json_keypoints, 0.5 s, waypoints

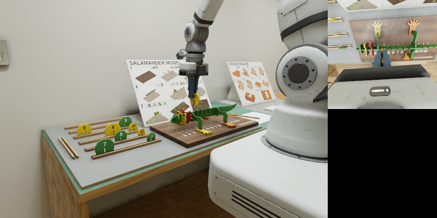R 465 -68 152, 1 1 -100, 2 -100 -1, 4. Base. Camera -97 521 293, 76 -61 -24, -62 -78 2
{"arm": {"points": [464.3, -68.6, 271.8, 464.8, -55.8, 151.8, 465.2, -79.8, 151.7]}, "base": [0.0, 0.0, 0.000]}

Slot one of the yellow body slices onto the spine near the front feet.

{"arm": {"points": [462.5, -76.2, 253.9, 463.9, -66.3, 133.9, 463.5, -86.3, 133.9]}, "base": [0.2, 0.0, 0.000]}
